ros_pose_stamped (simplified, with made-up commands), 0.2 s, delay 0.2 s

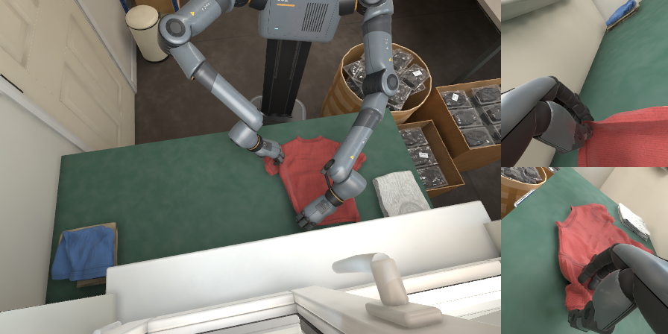R 516 -63 35, -1 -1 -100, -2 100 -1, 40, tips 17 18 123, 26 75 125, 6 75 125, -15 75 121. L 763 72 51, 20 -20 -96, -67 69 -28, 0, tips 18 -45 121, 25 -58 124, 6 -56 124, -13 -52 121. Base. Camera 952 -111 974, -38 -2 -93, -8 100 1
right_pose: {position: {x: 0.5158, y: -0.0633, z: 0.0349}, orientation: {x: 0.010, y: -1.000, z: 0.005, w: 0.003}}
right_gripper: {position: 0.0405}
right_thumb: {thumb_x: 0.0167, thumb_y: 0.0183, thumb_z: 0.1233}
right_index: {index_x: 0.0261, index_y: 0.0752, index_z: 0.1248}
right_middle: {middle_x: 0.0056, middle_y: 0.0754, middle_z: 0.1245}
right_ring: {ring_x: -0.0151, ring_y: 0.0754, ring_z: 0.1211}
left_pose: {position: {x: 0.7627, y: 0.0723, z: 0.0508}, orientation: {x: -0.371, y: 0.918, z: -0.130, w: 0.055}}
left_gripper: {position: 0.0000}
left_thumb: {thumb_x: 0.0176, thumb_y: -0.0445, thumb_z: 0.1208}
left_index: {index_x: 0.0245, index_y: -0.0585, index_z: 0.1244}
left_middle: {middle_x: 0.0056, middle_y: -0.0559, middle_z: 0.1237}
left_ring: {ring_x: -0.0130, ring_y: -0.0519, ring_z: 0.1208}
base: {forward: 0.0000, left: 0.0000, turn_left: 0.000}

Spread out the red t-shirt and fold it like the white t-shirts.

right_pose: {position: {x: 0.5237, y: -0.0769, z: 0.0447}, orientation: {x: 0.010, y: -1.000, z: 0.005, w: 0.004}}
right_thumb: {thumb_x: 0.0168, thumb_y: 0.0184, thumb_z: 0.1233}
right_index: {index_x: 0.0256, index_y: 0.0752, index_z: 0.1248}
right_middle: {middle_x: 0.0056, middle_y: 0.0760, middle_z: 0.1245}
right_ring: {ring_x: -0.0150, ring_y: 0.0755, ring_z: 0.1211}
left_pose: {position: {x: 0.7627, y: 0.0722, z: 0.0508}, orientation: {x: -0.371, y: 0.918, z: -0.130, w: 0.055}}
left_thumb: {thumb_x: 0.0220, thumb_y: -0.0705, thumb_z: 0.1065}
left_index: {index_x: 0.0226, index_y: -0.0378, index_z: 0.1151}
left_middle: {middle_x: 0.0056, middle_y: -0.0470, middle_z: 0.1195}
left_ring: {ring_x: -0.0131, ring_y: -0.0518, ring_z: 0.1208}
